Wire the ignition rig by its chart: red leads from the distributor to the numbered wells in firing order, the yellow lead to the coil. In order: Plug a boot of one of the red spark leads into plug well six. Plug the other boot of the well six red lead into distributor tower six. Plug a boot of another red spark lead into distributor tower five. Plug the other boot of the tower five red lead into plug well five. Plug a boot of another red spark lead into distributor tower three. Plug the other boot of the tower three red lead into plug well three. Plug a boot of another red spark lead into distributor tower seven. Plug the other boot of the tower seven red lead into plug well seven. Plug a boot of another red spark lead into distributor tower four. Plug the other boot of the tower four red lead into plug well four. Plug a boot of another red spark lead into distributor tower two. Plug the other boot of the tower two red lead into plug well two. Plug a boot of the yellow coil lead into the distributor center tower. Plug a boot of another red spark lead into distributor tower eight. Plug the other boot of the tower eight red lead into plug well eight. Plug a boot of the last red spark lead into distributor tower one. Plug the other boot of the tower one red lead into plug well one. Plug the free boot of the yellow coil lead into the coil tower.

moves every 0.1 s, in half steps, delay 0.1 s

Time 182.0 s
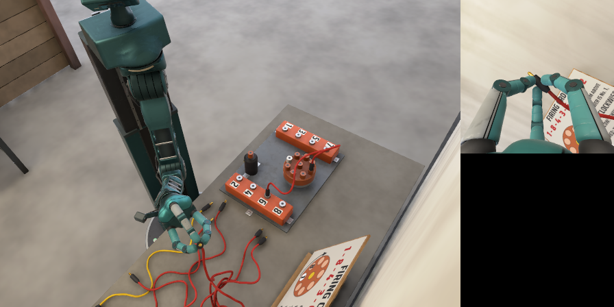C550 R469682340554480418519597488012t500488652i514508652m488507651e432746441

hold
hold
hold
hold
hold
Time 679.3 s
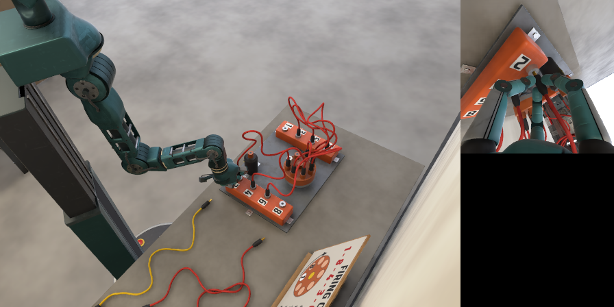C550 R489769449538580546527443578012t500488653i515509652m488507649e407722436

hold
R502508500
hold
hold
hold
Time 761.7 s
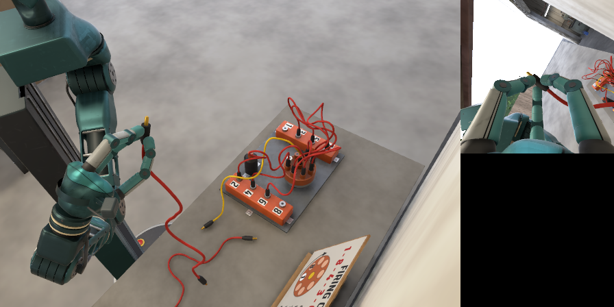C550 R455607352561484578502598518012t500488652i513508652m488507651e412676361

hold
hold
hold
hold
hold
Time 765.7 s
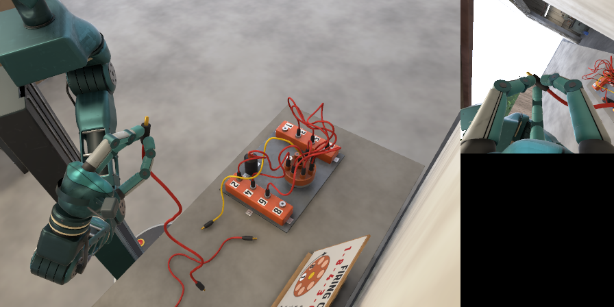C550 R455607352561484578502598518012t500488652i513508652m488507651e412676361

hold
hold
hold
hold
hold
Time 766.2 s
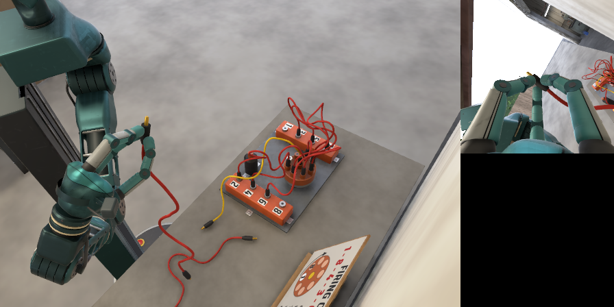C550 R455607352561484578502598518012t500488652i513508652m488507651e412675361

hold
hold
hold
hold
hold
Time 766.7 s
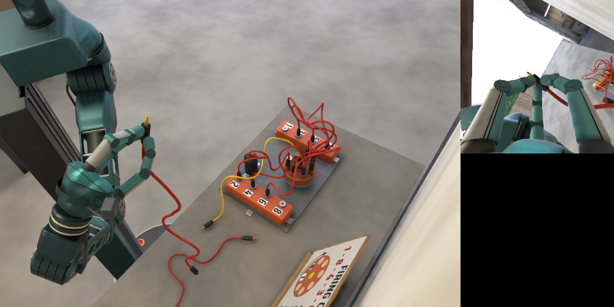C550 R455607352561484578502598518012t500488652i513508652m488507651e412676361

hold
hold
hold
hold
hold
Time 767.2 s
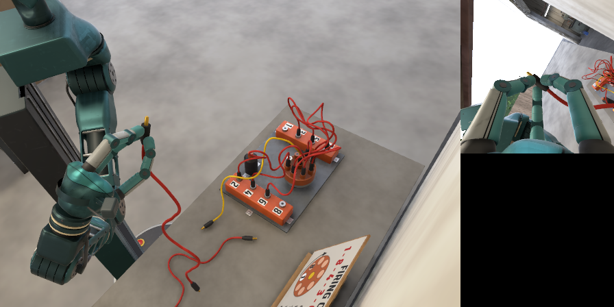C550 R455607352561484578502598518012t500488652i513508652m488507651e412676361

hold
hold
hold
hold
hold
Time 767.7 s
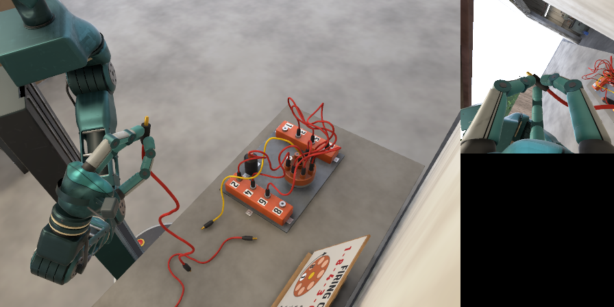C550 R455607352561484578502598518012t500488652i513508652m488507651e412675361

hold
hold
hold
hold
hold
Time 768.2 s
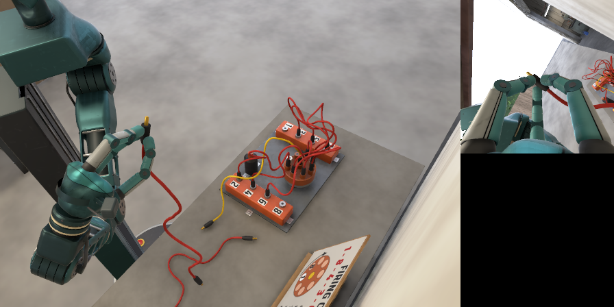C550 R455607352561484578502598518012t500488652i513508652m488507651e412676361

hold
hold
hold
hold
hold
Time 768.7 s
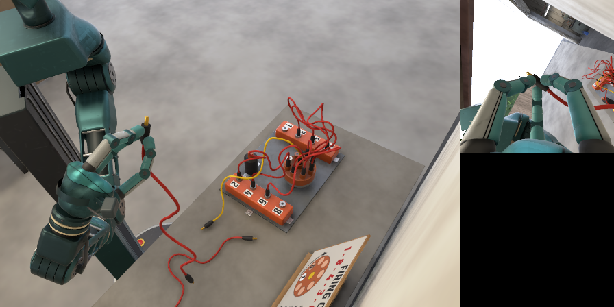C550 R455607352561484578502598518012t500488652i513508652m488507651e412675361

R503516505
R507532507
R508540510
R508540510
R508540510
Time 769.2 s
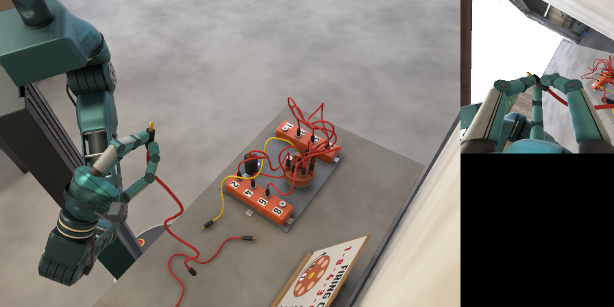C550 R456612353561484578502598518012t500488652i513508652m488507651e413680363

R506540509
R506540509
R506540509
R508540510
R508538510
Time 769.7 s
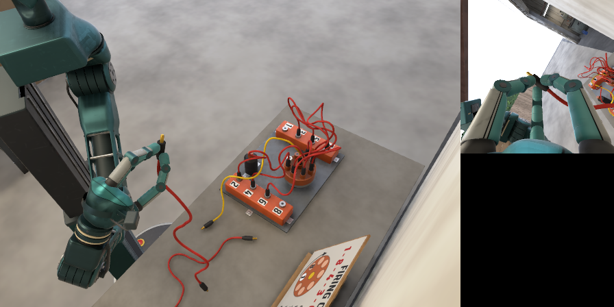C550 R458623355561484578502598518012t500488652i513508652m488507651e413687368

R508538510
R506540509
R506540509
R506540509
R505544507
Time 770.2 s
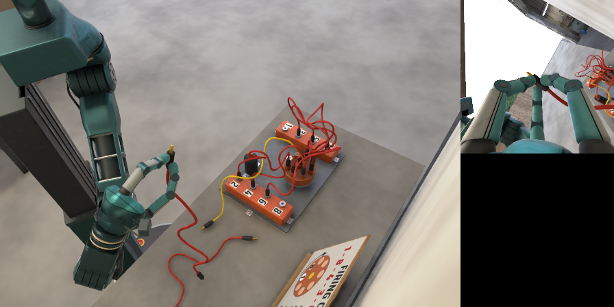C550 R460634358561484578502598518012t500488652i513508652m488507651e414693373

R502550502
R502554502
R503556505498500502500
R512556514493500507500
R520556526488500512500
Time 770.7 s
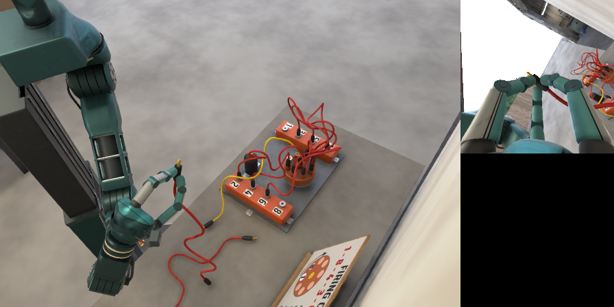C550 R461647359561485578502598518012t500488652i513508652m488507651e413698377

R531556538483500517500
R538556548478500522500
R543554553475500524500
R541548552475500524500
R528530534485500515500
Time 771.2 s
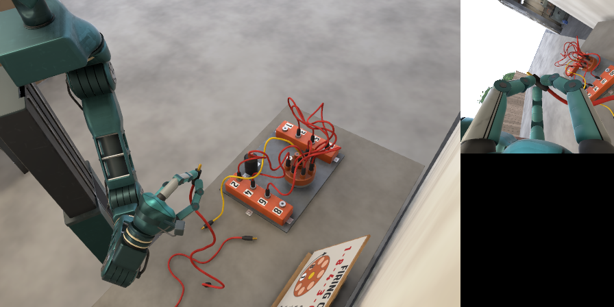C550 R469662369562507578486599502012t500488652i513508652m488507651e415702383

hold
R500500500
hold
hold
hold
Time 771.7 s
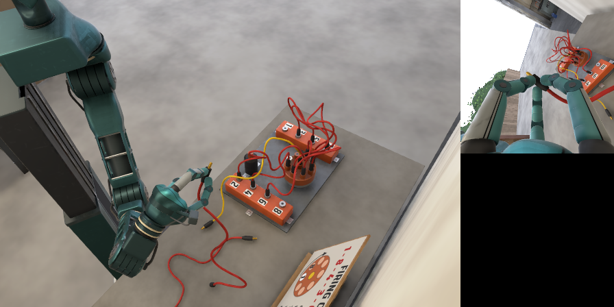C550 R473667373561517577480598495012t500488652i513508652m488507651e417703385

hold
hold
hold
R501502506492498500500
R502504513482498501500
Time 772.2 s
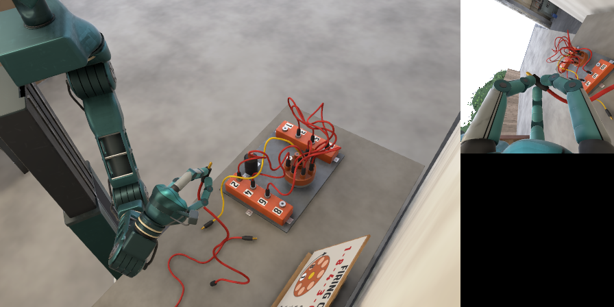C550 R473667374561517577480598495012t500488652i513508652m488507651e417703385

R504506521473496501500
R505508525467496500500
R507510530462494499500
R508514534453494499500
R511516541447494498500
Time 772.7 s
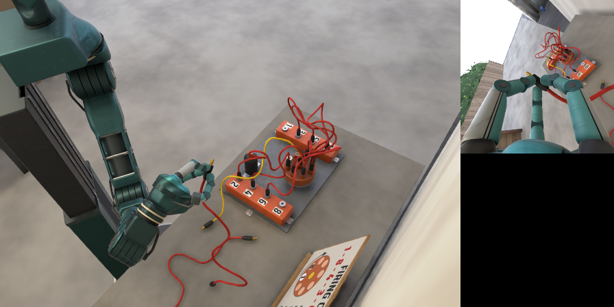C550 R474669379558535573480593471012t500488652i513508652m488507651e419702384

R512518543446496496500
R514520545444496494500
R513522549445498492500
R516526556445502488500
R518530565448504484500
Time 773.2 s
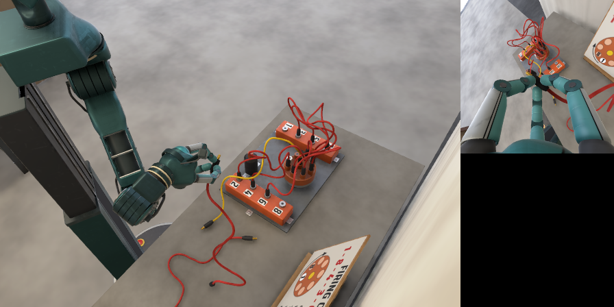C550 R477675389559564549485568429012t500488652i513508652m488507651e424702386

R521536573453504481500
R526542580461504482500
R534550582470500486500
R542554579479496492500
R548556578482492497500t500501501
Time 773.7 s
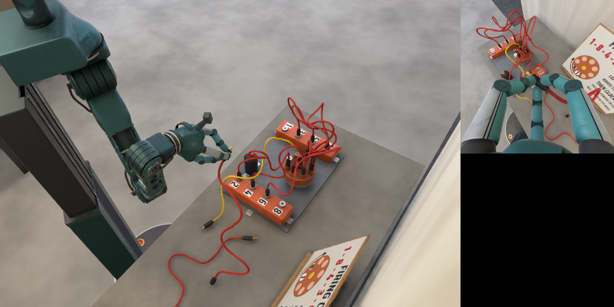C550 R484686408570569520490537408011t500488652i513508652m488507651e425712403

R550556579482488499500
R548554580478484500500
R543552583474482497500
R536548588469480494500t500500499
R528544589465478493500
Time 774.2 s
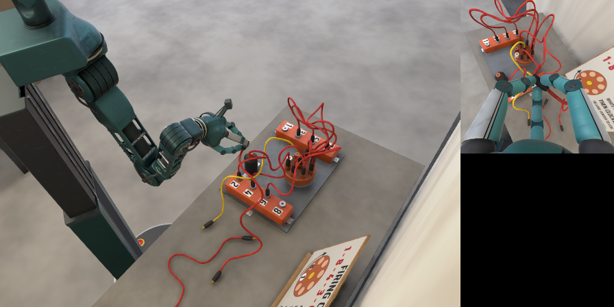C550 R496700429570570514502518402011t500488653i513508652m488507651e425718422

R520540589463476491500
R514538588463476491500
R506532587461474489500
R501528584458472486500
R500524577458470484500
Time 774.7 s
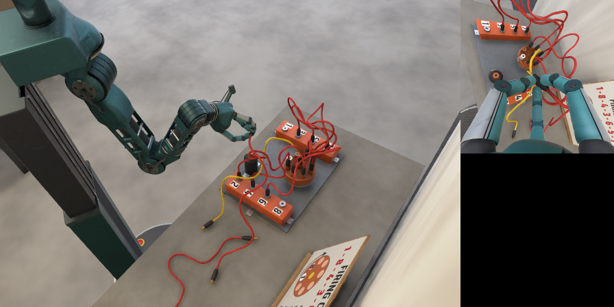C550 R501711452573568505522483404011t500488652i513508652m488507651e422720435

R504524574458472486500t500499500
R518534568457474490500
R531548563456476496500
R539558554455478502500
R544562545455480504500t500501500
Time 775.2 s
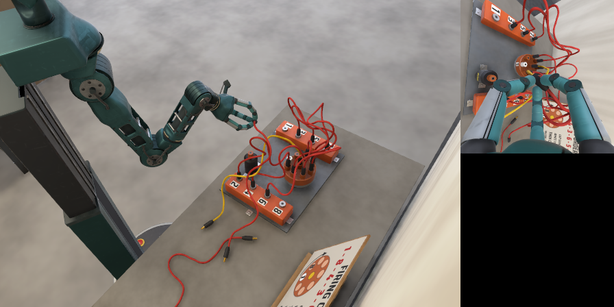C550 R505719470580560498540445426011t500487652i513508652m489507651e420720443

R553564532455484504500
R563566522457486504500
R572566507460492507500
R578564496466496510500
R579556482473502511500
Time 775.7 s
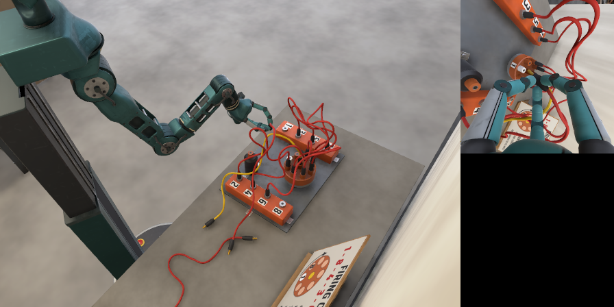C550 R520737478578560484550424460011t500488652i513508652m489506651e430716452

R576546474481506513500
R569536470490508510500
R558526470495508507500
R544518472497506506500
R535512476497504504500
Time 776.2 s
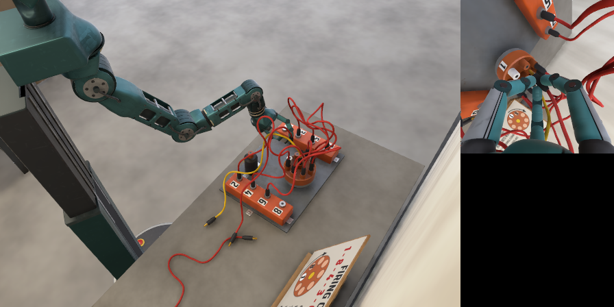C550 R538749472572563471556423470010t500488652i513508652m489506651e447707457

R523508486
R512504492500502500500
R505500497
hold
hold
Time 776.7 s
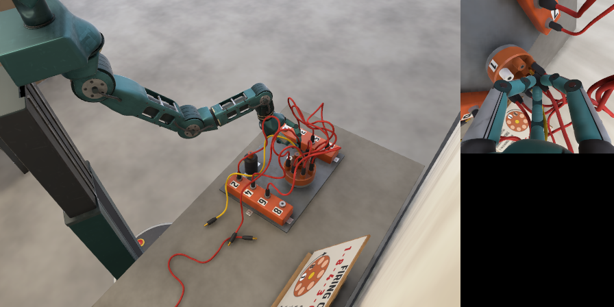C550 R544751468570564469556423470010t500488652i513508652m489506651e452703456

hold
hold
R498506500493494505500
R498512498488488508500
R498514498486486508500
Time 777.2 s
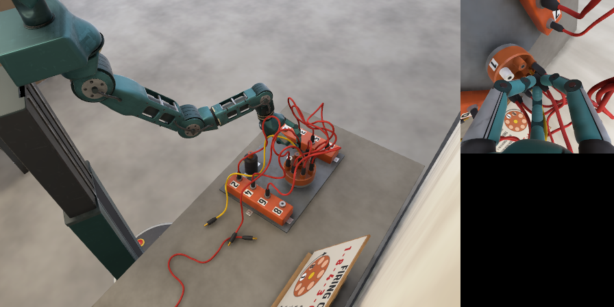C550 R544751468570564469559423474010t500488652i513508652m489506651e452703457

R498514500486488508500
R498512500491492504500
R498510500
R498510498
R500510500
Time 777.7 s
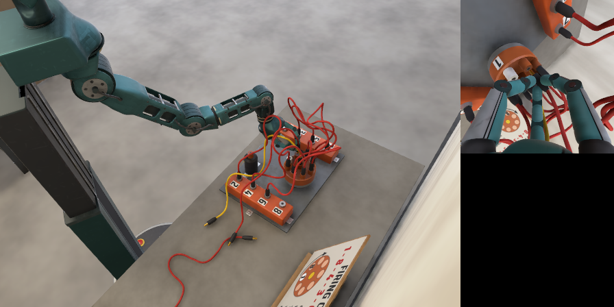C550 R543755468570565469563424484010t500488652i513508652m489507651e453702458

R500510500
R502510500500500502500
R502510500501500504500
R500510500503500507500
R498510500
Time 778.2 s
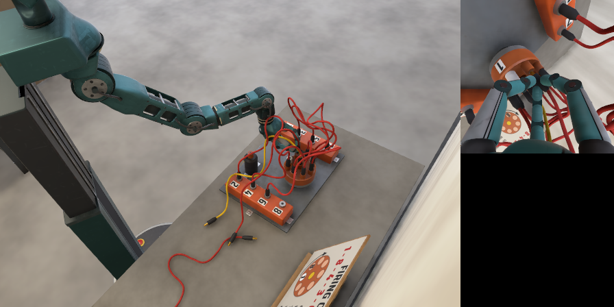C550 R543757468569566469564425483010t500488652i513508652m489507651e454701458

R500510500501500506500
R500510500
hold
hold
hold
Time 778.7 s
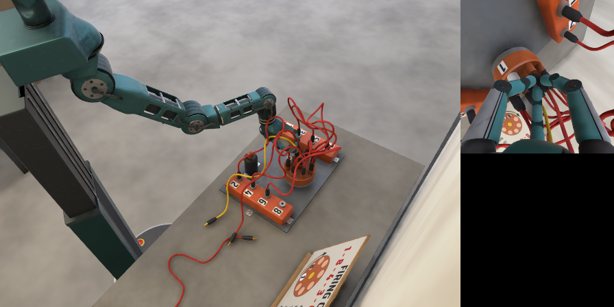C550 R543758468567568470566427483010t500488652i513508652m489507651e455700458

Ri492495496m507496496
R500502500502500500500i497498499m502499499
R504498499504504499500t500499500i501500500m499500500
R509490498507508497500t500498500i501501500
R510484500509510496500t500497500i502501500m499501500
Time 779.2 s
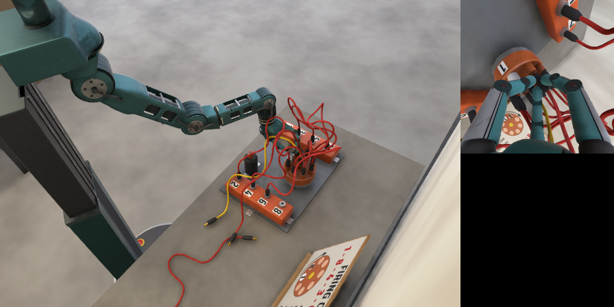C550 R543758468567568470565427480012t500488652i514508652m487507652e455700457

R510482500511508496500t500497500i502501500m498501500
R506488499507506497500t500493500i504503500m495503500
Rm494503500
Rt500495500i502501500m494503500
Rm497502501
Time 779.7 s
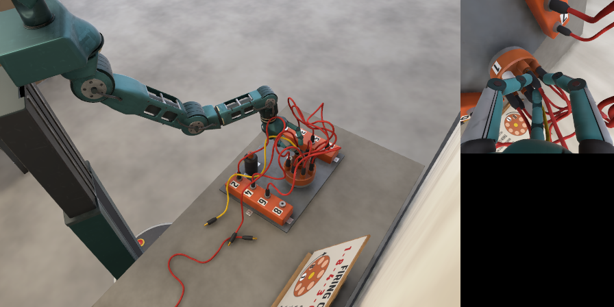C550 R545755467567568470562427472025t500480652i518511652m482510652e456700457

Rm501500501
hold
hold
Rt500501500
hold
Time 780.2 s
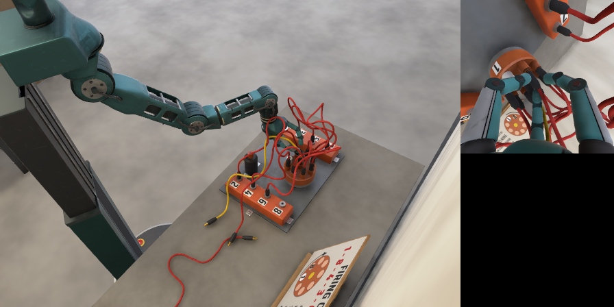C550 R545755467567568470562427473026t500479652i518511652m482511653e456700457

Ri491495500m509495500
Ri481489489m519489489
Ri481489489m519489489
R500500500i482490487m518489488
Ri482490487m518490488
hold
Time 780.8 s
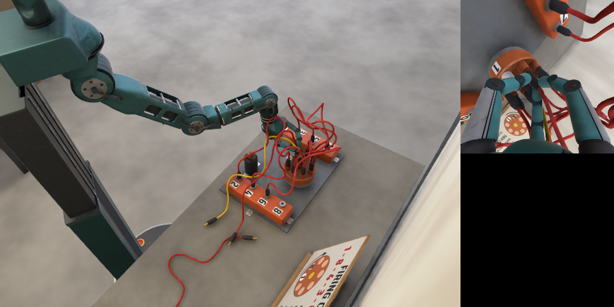C550 R545755467567568470562427473014t500478653i509505649m489506651e456700457

hold
hold
hold
hold
hold
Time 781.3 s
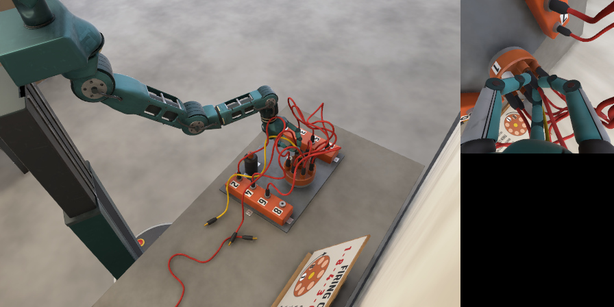C550 R545755467567568470563427472014t500478653i509505649m489506650e456700457

R502504500
R506510501
R506516501
R506524499
R506530499
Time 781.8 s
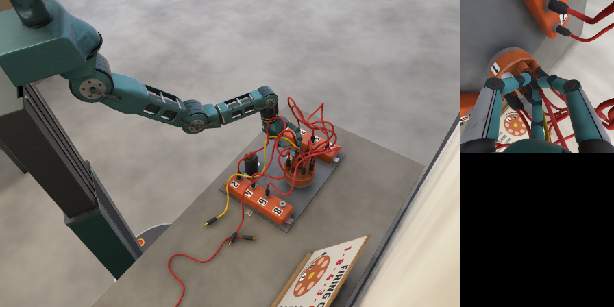C550 R545755468567568470562427472013t500478652i509505649m489507650e457698457

R507536497
hold
hold
R504524499
R500514500
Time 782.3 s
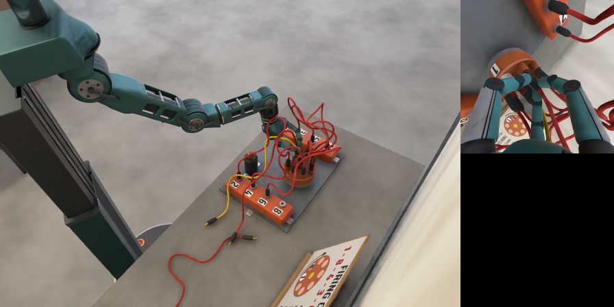C550 R546756468567567470561426472013t500479652i509505648m488507650e458698457

R500510500
R500508500
hold
R500508500
hold
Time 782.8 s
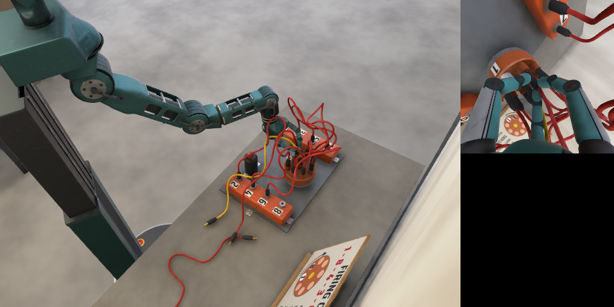C550 R546755468567568470562427472014t500478652i509505648m488507650e457699457

hold
R502508500
R506508499
R507514497
R507522497
R507526493
R506530491
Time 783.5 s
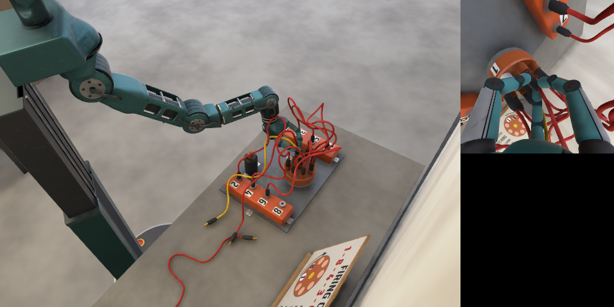C550 R546755468567568470562427472014t500478652i509505648m488507650e457698457

R508532489
R510534492
R514532492
R515532495
R514530501
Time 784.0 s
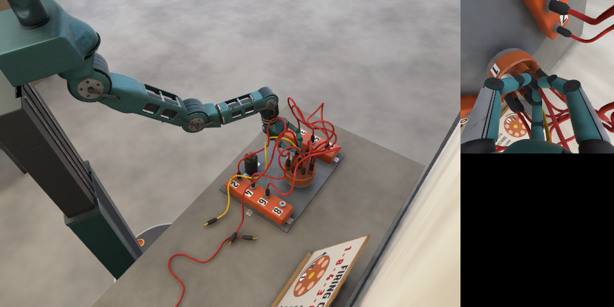C550 R546756468567568470562427472014t500478652i509505648m488507650e458697457

R511524504
R509524506
R507524505
R504524503
R500522500
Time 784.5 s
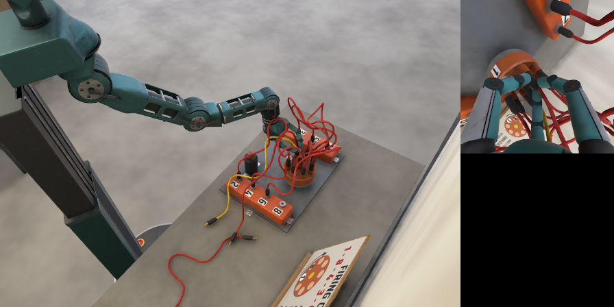C550 R546757468566568470562427472014t500478652i509505648m488507650e459696458

R500514498
R500504498
R500500498
R500498500
R500496500
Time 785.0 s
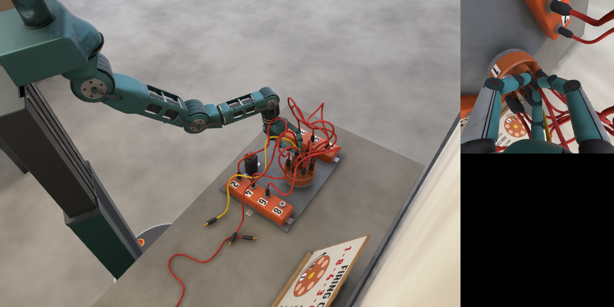C550 R546757468566569470563427472014t500478652i509505649m488507650e457698457

hold
hold
hold
hold
hold
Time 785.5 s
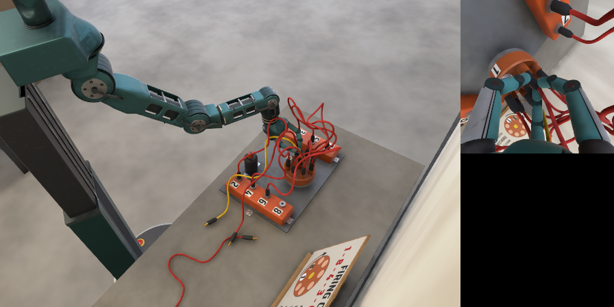C550 R546756468566569470563427472014t500478653i508505649m489507650e457698457

R502496500
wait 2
Rt500499500i514508504m490506502
Ri516509505m488507503
Ri518510505m487508503
Ri507504502m494503501
Ri499500500m501500500
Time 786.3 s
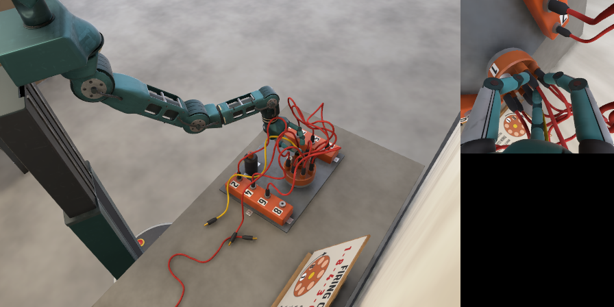C550 R546756468567568470562427472033t500476653i522512653m479512653e457698457

Rt500501499i496498499
Rt500502499
hold
R500500500
hold
R500500500t500501500
R500502500
hold
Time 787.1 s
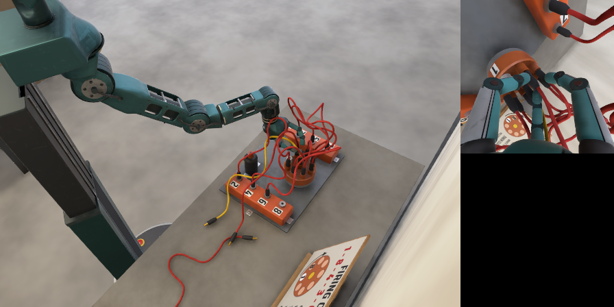C550 R546756468567568470562427473031t500477652i521512653m479512653e457698457

hold
hold
R482484509t500497500i502501500m498501500
R460466519
R437456531t500497500
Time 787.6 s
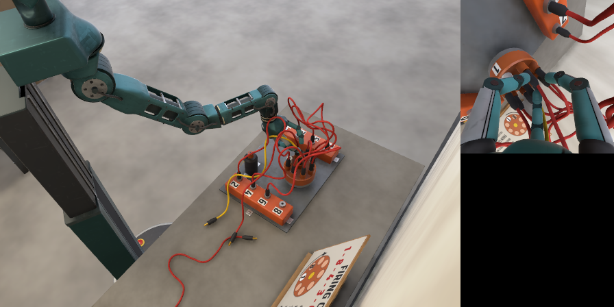C550 R544754469567568470563427472033t500476652i521512653m479512653e456699457

R422450544
R410452558
R404458565498500498500
R407466562498496489500
R414468549496488479500
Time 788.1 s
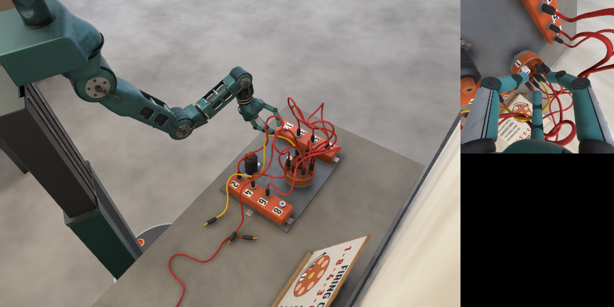C550 R522742482568567471561426473036t500474652i522513653m478513653e442708460

R417470531487474473500
R420472515477462471500
R426476504470454474500
R433478498465450479500
R439482491462450485500
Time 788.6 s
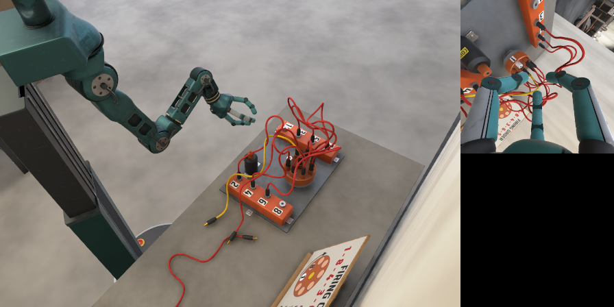C550 R502734489588546486547412504036t500474652i522513653m478513653e420718455

R444484481459452488500
R447486470459452492500
R444486461460452497500
R446488451459454500500
R449488446457454502500
